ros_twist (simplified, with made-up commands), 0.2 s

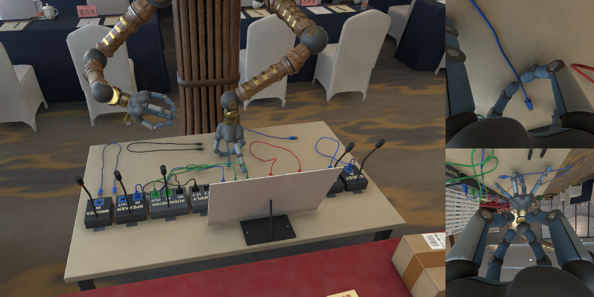R 533 -260 224, 9 90 -43, -59 39 70, 37, tips 0 -28 179, 29 0 179, 0 29 179, -29 0 179. L 552 -10 -1, 0 0 -100, -25 97 0, 13, tips 0 16 161, 143 0 160, 0 -16 162, -146 0 158. Base. Camera 1774 -275 965, -79 15 -60, 19 98 0

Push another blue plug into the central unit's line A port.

right_twist: {linear: {x: 0.000, y: 0.000, z: 0.000}, angular: {x: 0.00, y: 0.00, z: 0.00}}
right_gripper: {position: 0.038}
right_thumb: {thumb_x: 0.000, thumb_y: 0.000, thumb_z: 0.000}
right_index: {index_x: 0.000, index_y: 0.000, index_z: 0.000}
right_middle: {middle_x: 0.000, middle_y: 0.000, middle_z: 0.000}
right_ring: {ring_x: 0.000, ring_y: 0.000, ring_z: 0.000}
left_twist: {linear: {x: 0.000, y: 0.000, z: 0.000}, angular: {x: 0.00, y: 0.00, z: 0.00}}
left_gripper: {position: 0.008}
left_thumb: {thumb_x: 0.000, thumb_y: 0.000, thumb_z: 0.000}
left_index: {index_x: 0.000, index_y: 0.000, index_z: 0.000}
left_middle: {middle_x: 0.000, middle_y: 0.000, middle_z: 0.000}
left_ring: {ring_x: 0.000, ring_y: 0.000, ring_z: 0.000}
cmd_vel: {linear: {x: 0.000, y: 0.000}, angular: {z: 0.00}}
